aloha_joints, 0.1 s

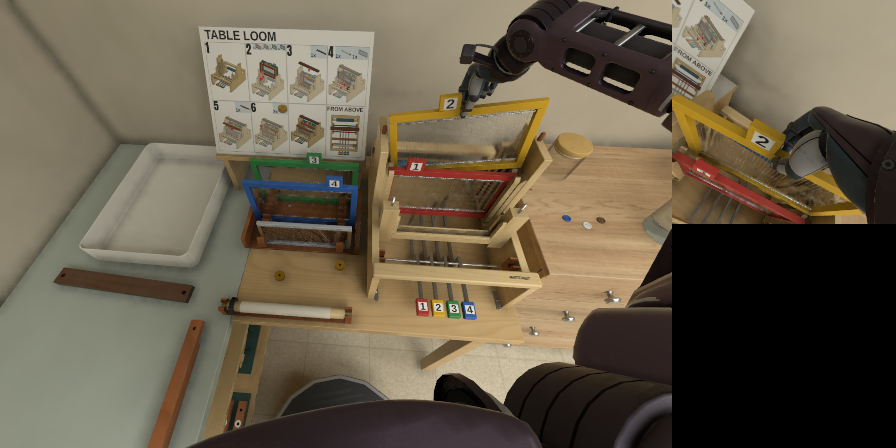R joints 108 61 -110 83 78 -58 47, 587 -356 1139, -2 9 -100, 95 -30 -5, 7, tips 12 27 104, 20 46 105, 5 47 105, -8 34 52, -17 33 47. Torso joints 778. Base. Head -10 56. Camera 122 -15 1487, 55 -9 -83, -17 -99 0
[1.881, 1.061, -1.923, 1.453, 1.368, -1.009, 0.813, 0.09, 0.012, 0.027, 0.104, 0.020, 0.046, 0.105, 0.005, 0.047, 0.105, -0.008, 0.034, 0.052, -0.017, 0.033, 0.047, 0.778, 0.000, 0.000, 0.000, -0.172, 0.975]

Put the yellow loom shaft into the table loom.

[1.890, 1.093, -1.895, 1.448, 1.418, -0.997, 0.768, 0.00, 0.014, 0.040, 0.100, 0.018, 0.039, 0.102, 0.005, 0.041, 0.102, -0.008, 0.034, 0.051, -0.017, 0.033, 0.045, 0.778, 0.000, 0.000, 0.000, -0.172, 0.975]
